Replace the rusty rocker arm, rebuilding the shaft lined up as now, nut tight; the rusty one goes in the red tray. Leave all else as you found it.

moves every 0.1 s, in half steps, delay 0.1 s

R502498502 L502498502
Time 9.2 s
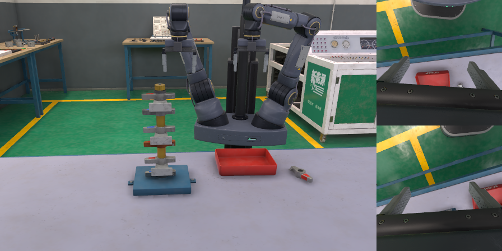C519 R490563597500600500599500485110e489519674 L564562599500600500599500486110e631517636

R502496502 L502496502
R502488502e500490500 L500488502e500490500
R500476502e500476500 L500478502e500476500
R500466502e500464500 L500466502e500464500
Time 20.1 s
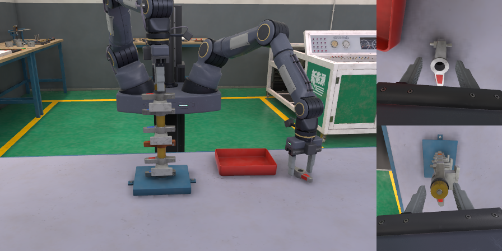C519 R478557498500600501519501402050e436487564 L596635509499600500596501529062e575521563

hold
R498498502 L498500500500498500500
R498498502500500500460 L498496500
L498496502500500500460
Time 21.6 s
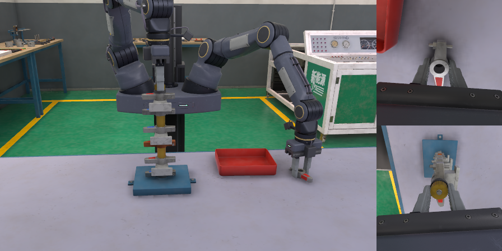C519 R478557498500600501519501402031e437487563 L597636509500600500595500530033e575523562

R498498502500424500500 L498440500
R496498502500402500500e481514484 L496420498498502500500
R496498502500392498500 L487424493498510500500
R496498502500390500500 L477444490500518500500
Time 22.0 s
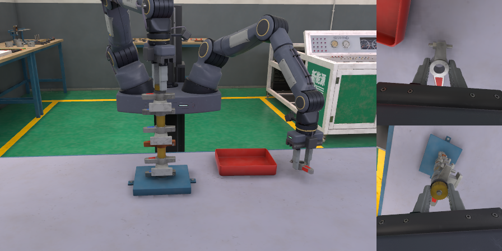C519 R478557498500600500562500421030e434488562 L596626509500600500595500530033e574516564

R498498502500390500500 L464468483500526500500
R498498502500390498500 L458484479500534500500
R498498502500390500500 L452494476500538500500
R498498502500390500500 L450498474500538500500
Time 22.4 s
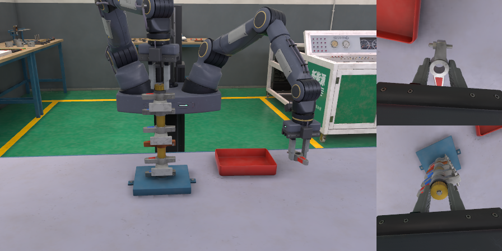C519 R478557498500600500599500487030e431490560 L590619506500600500599500513033e571511565

R498498502500390498500 L448498474500538500500
R498498502500390498500 L448496474500540500500
R498498502500390500500e485520483 L450496474500540500500
R498498502500390500500 L450496474498540500500
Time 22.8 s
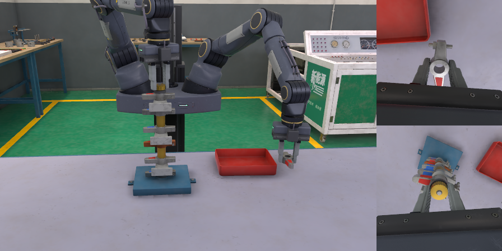C519 R478557498500600500580500560030e428492558 L580619500499600500599501485033e568513562

R498498502500392498500 L450498474498540500500
R498498502500390498500 L450496474498540500500
R498498502500388500500 L452500476500540500500
R498498502500392500500 L458506479500538500500
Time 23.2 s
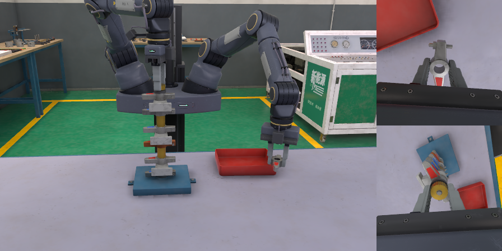C519 R478557498500600500515500599030e425495556 L570619495499600500590500457033e564515559

R498498504500392500500 L473522486500538500500
R498498504500392500500 L486538495500538500500
R498498504500392500500e491522485 L496548500498540500500
R498498504500390500500 L498550502498540500500
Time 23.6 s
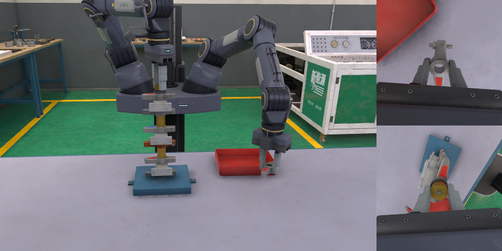C519 R478557498500600500442500581030e423497554 L564624491499600500575501434033e562520556

R498498504500390500500 L498546502500534498500
R498498504500394500500 L500536502500528498500
R498498504500412500500 L498526502500522500500
R498498504500440500512 L500516502498514500500
